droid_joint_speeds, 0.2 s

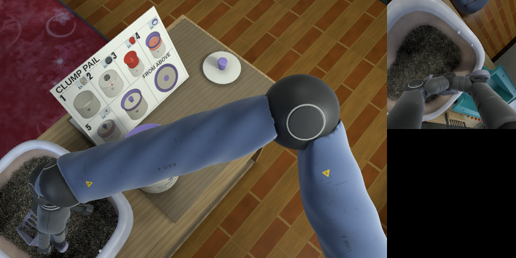R joints 128 12 -121 94 -41 39 49, 767 152 216, -5 33 -94, -71 65 27, 0, tips 0 -2 164, 15 -26 119, -15 32 178. Torso joints 531. Base. Camera 444 -28 1173, 30 -26 -92, -65 -76 0

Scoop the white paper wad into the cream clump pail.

[-0.09, -0.46, -0.21, -0.89, -0.25, 1.13, -0.38, 1.00, 0.000, 0.000, 0.000, 0.000, 0.000, 0.000, 0.000, 0.000, 0.000, 0.000, 0.000, 0.000, 0.00]
